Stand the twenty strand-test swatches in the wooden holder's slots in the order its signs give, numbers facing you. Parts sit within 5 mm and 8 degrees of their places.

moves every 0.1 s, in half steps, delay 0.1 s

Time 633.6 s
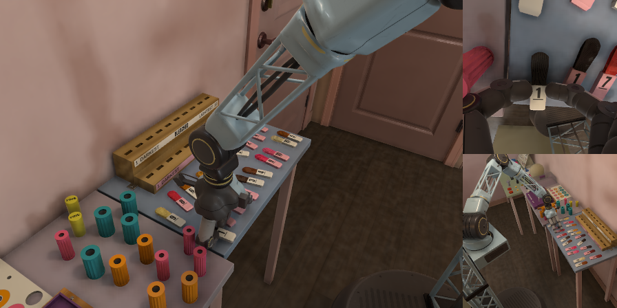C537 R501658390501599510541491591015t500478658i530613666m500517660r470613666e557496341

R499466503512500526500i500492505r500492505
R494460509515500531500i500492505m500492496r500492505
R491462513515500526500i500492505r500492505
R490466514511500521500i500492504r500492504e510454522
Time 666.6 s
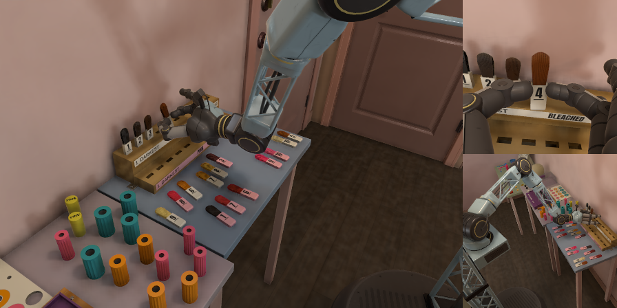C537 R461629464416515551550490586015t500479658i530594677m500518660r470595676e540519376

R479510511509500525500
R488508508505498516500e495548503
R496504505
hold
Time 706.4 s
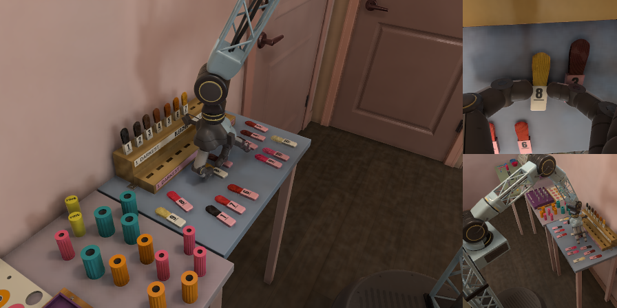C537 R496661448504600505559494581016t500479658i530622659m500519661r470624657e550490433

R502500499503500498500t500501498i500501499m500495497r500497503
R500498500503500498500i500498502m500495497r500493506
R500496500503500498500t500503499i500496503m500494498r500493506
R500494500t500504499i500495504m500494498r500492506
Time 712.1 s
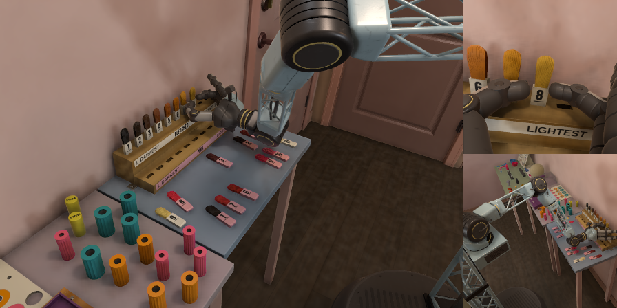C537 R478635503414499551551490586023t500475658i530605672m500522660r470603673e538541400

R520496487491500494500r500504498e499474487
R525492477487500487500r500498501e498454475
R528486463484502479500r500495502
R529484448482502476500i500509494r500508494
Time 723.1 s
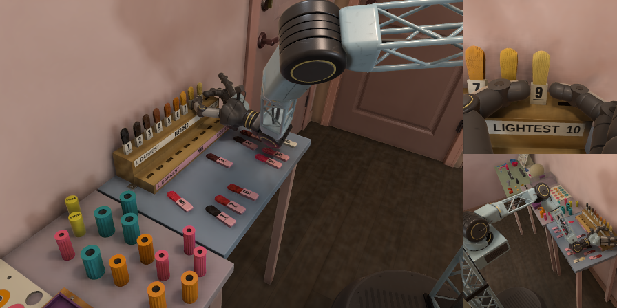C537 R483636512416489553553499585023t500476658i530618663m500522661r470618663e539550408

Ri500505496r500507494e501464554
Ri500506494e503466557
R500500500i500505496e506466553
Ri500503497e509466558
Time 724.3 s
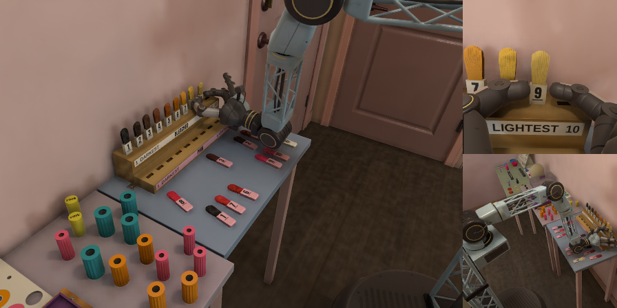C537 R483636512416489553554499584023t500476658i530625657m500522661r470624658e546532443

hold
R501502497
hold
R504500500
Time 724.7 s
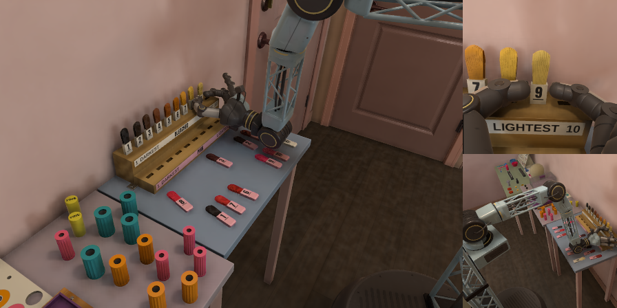C537 R483636512416489553553499585023t500476658i530625657m500522661r470624658e546532444

R508498497501498497500
R516496492498500494500e550462603
R530494483494500490500e556442614
R546484480489500483500e541422571
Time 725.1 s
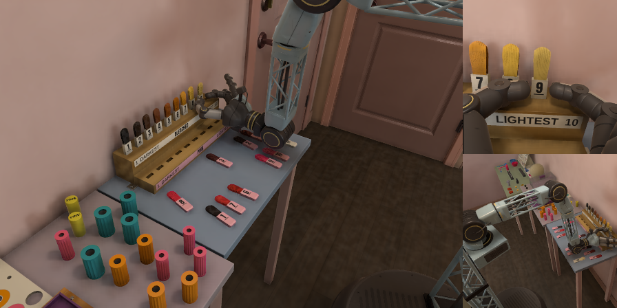C537 R487637511416494553554498584023t500476658i530625657m500522661r470624658e552526456

R559480467484498475500e516408511
R567484457482498469500e509396485
R577482465481500467500
R583488470478500466500
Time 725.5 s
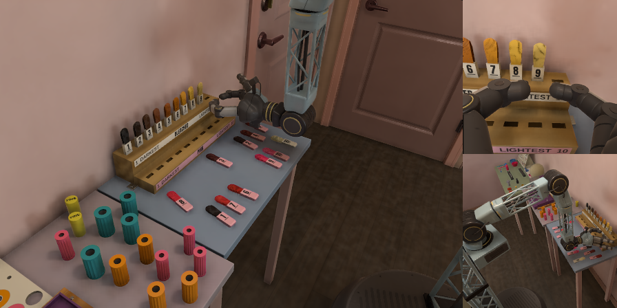C537 R501633503417517552553498585023t500476658i530625657m500522661r470624658e555505456

R581492467478500466500
R581494467480500465500
R583496470480500465500e526414485
R583500470480502465500e528420484
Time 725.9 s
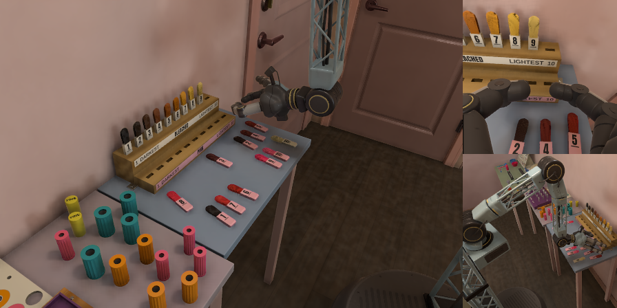C537 R518632496424544548552498585023t500476658i530625657m500522661r470624658e561486454

R580506470480502465500e530428488
R580512472480500465500e530436490
R575516476480500465500
R567522478479502464500
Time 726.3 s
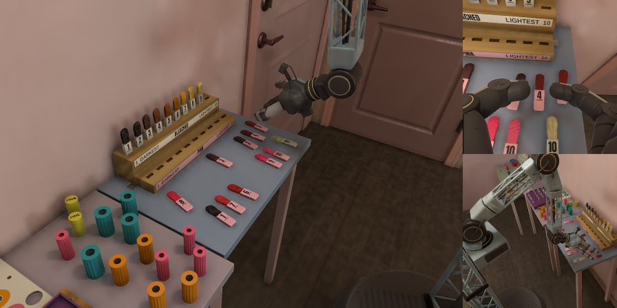C537 R535635490438567540552497585023t500476658i530625657m500522661r470624658e567473452

R557528482479502464500
R552530488477500465500
R542532495477500465500
R533534500480500465500
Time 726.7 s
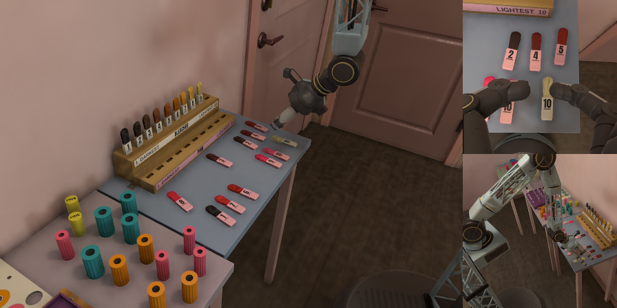C537 R547642487457586529552498585023t500476658i530625657m500522661r470624658e572467454

R523534502480500465500
R516534506480502465500
R508530512479502464500
R503526512480500465500
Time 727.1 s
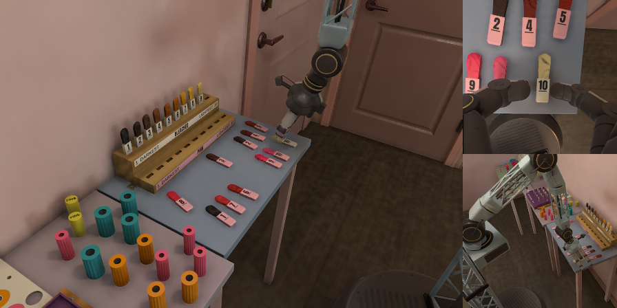C537 R551650487480597516552497585023t500476658i530625657m500522661r470624658e575468460

R499522510482500469500
R500518507484500472500
R498510504487500480500
R498504501492500488500
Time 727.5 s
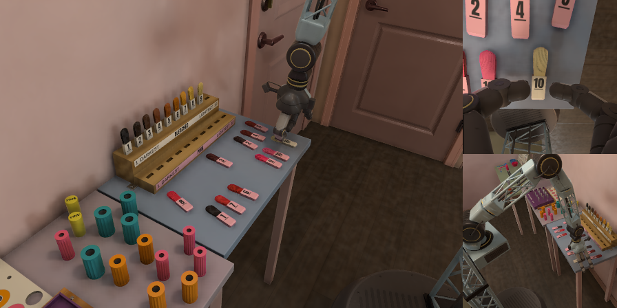C537 R551654489500600504551496586023t500476658i530625657m500522661r470624658e577473467

hold
hold
hold
hold
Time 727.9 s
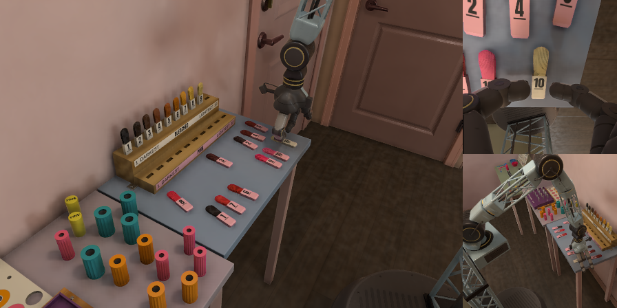C537 R551654488502600503551496586023t500476658i530625657m500522661r470624658e577473467

hold
hold
R500512500
R500522500
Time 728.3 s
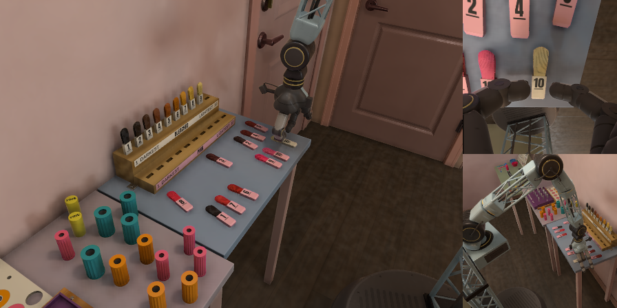C537 R551654488502600503551496586023t500476658i530625657m500522661r470624658e577473467

R500526500
R498524501
R500520500
R500512500
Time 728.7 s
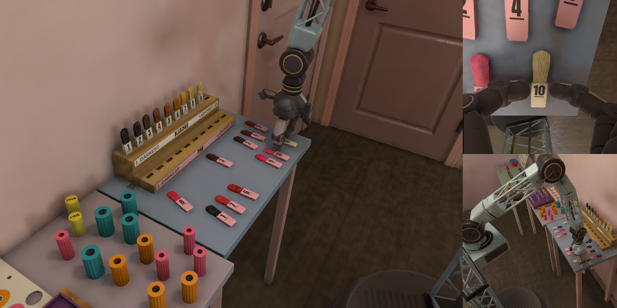C537 R551660489502600503551496586023t500476658i530625657m500522661r470624658e575479469

R500504500
hold
hold
Rm500499499
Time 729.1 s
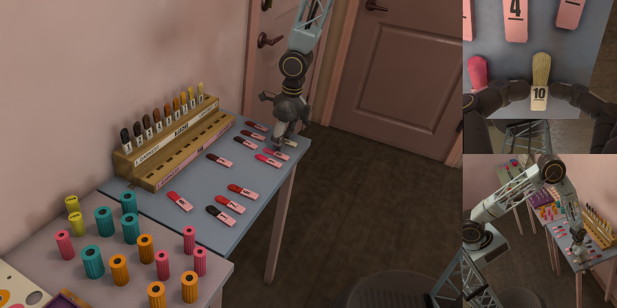C537 R551661489502600503551496586023t500476658i530625657m500522661r470624658e575479469

Rt500504500m500495499
R500500500502500499500t500505500m500495500
R500500500503500498500m500495500
R499500498503502498500t500504500m500495500
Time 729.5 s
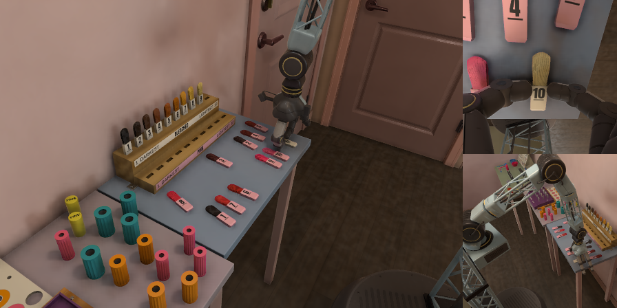C537 R551661489503600504551495586016t500479658i530625657m500519660r470624658e573479467

R499500498503502498500t500499499i500499501m500498498
R500500500503500498500t500501498i500495504m500495497r500498502
R500500500503498498500i500493506r500495504
R500496500503500498500t500503499i500492506m500494498r500493506
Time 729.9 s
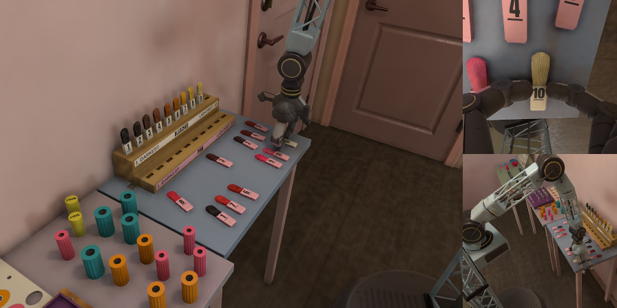C537 R551660489504600506552493585015t500479657i530622659m500518660r470623659e571479464

R500492500504500500500t500504499i500492506r500493506
R502490499504500502500t500505498i500492506m500493497r500492506
R501484497505500508500i500492505m500492497r500493505
R500476500509498518500i500492505m500492496r500494504
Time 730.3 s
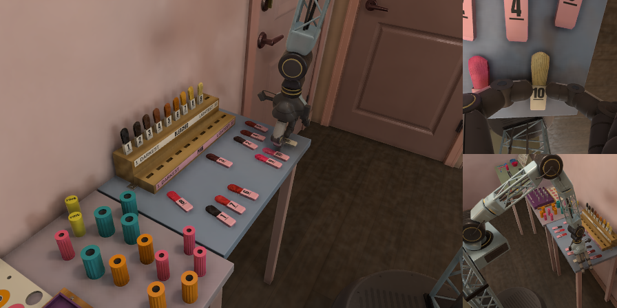C537 R551658488502600510552491585015t500479658i530611667m500517660r470612667e570477460

R498468501513498525500i500492505r500493504
R492460503516498532500i500492505r500493504
R483452506518498536500i500492505r500493504e496468457
R474446512520498535500i500492504r500493504e493472457
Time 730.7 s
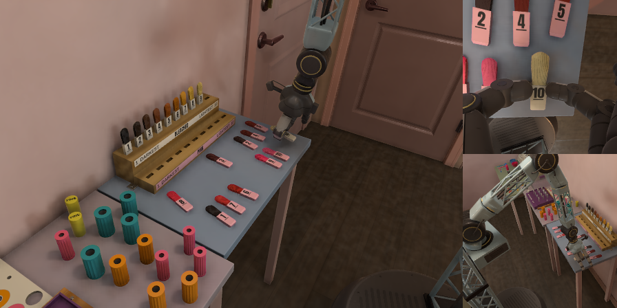C537 R550651489483597519552493585015t500479658i530603673m500517660r470605671e570471456

R462444515520498535500e494478466
R455444522520498535500r500495502e497484476
R445448528518498536500i500498501e495496484
R436454534518498536500r500497501
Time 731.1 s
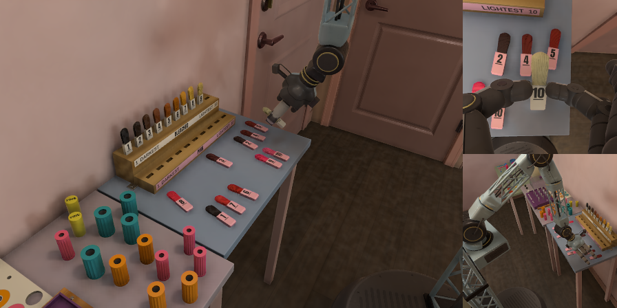C537 R539637495456584533553494585015t500479658i530596676m500517660r470598675e570466448

R427462538520498535500r500497501
R420468542520498535500
R417476541521498536500e475546509
R418482543521498536500e470560512
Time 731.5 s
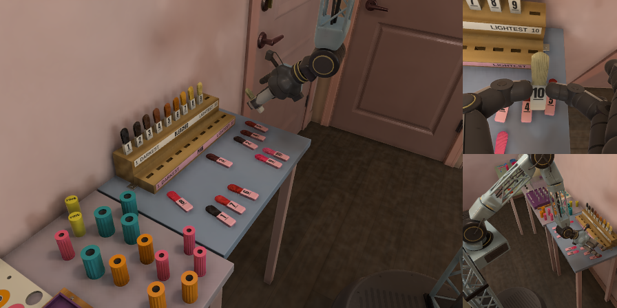C537 R522630503437565543553496585015t500479658i530595676m500517660r470595676e566471449

R417492544521498536500e466574517
R417498544521498536500e466582522
R423506543519498537500e469592525
R427508538519498537500e473596525
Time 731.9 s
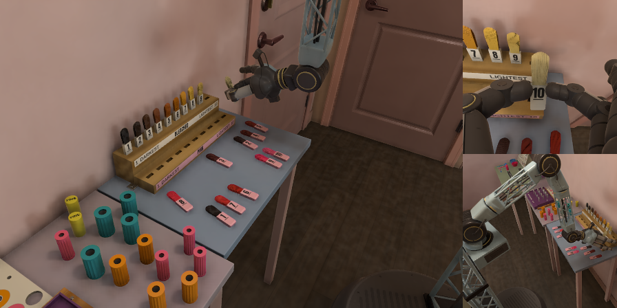C537 R504628513422540549552497585015t500479658i530595676m500517660r470595676e560487453

R436510534521498536500e476602525
R445512528520498535500e479604523
R456512524519498533500
R467512519518498531500
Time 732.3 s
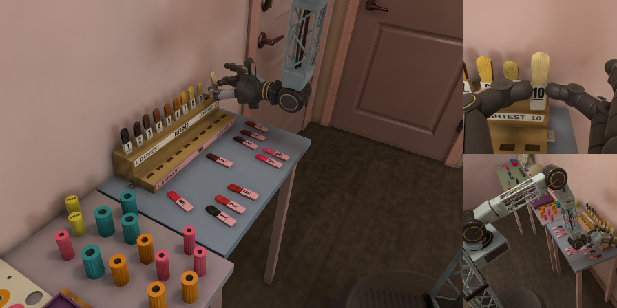C537 R492629519415512551551498586015t500479658i530595676m500517660r470595676e556507457

R480510513512500523500
R488508508507500515500
hold
R498502501502500503500
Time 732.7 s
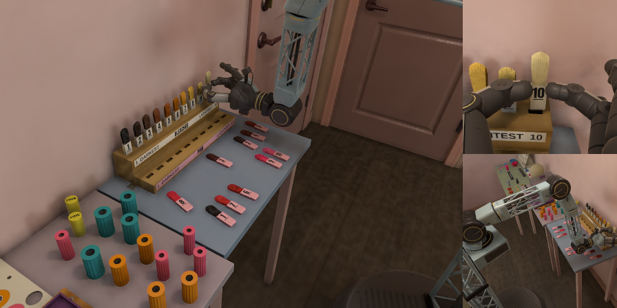C537 R489630521414499551551498586015t500479658i530595676m500517660r470595676e555517460

R500502500
hold
hold
R497504499500502500500
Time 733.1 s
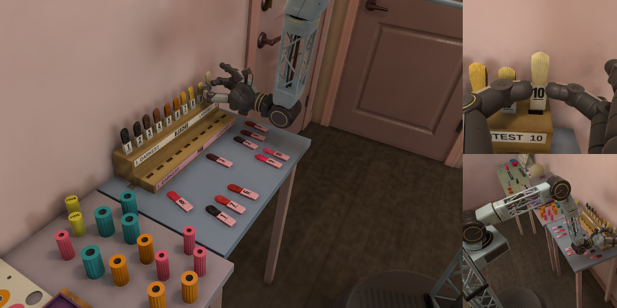C537 R489630521414498551552498586015t500479658i530595676m500517660r470595676e555518460

R494508499500504500500
R496512498
R497514499500502500500
R500516500
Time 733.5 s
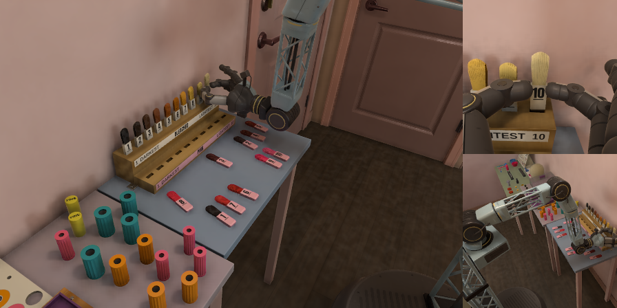C537 R488632521415498553553498585015t500479658i530595676m500517660r470595676e555520459

R500518500
R500516500
R500512500
R500506500
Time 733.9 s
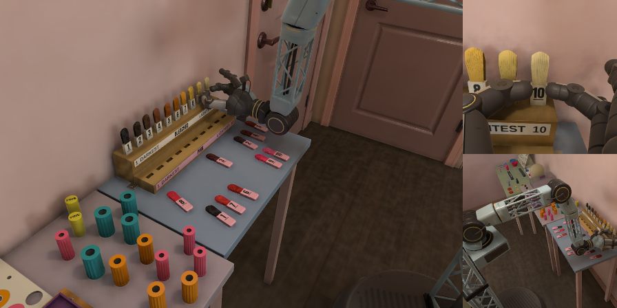C537 R488636521416498553554498584015t500479658i530595676m500517660r470595676e555524460

hold
hold
R502500499500498500500t500504498m500494497
Rt500501499m500498499
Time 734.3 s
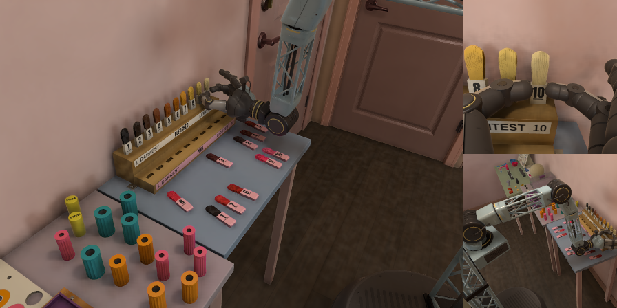C537 R488636521415498553553498585015t500479658i530595676m500517660r470595676e555524460

R503500501500498500500t500499500m500501500
hold
R500500500t500498500m500502500
Rt500497500i500510495m500504500r500510495
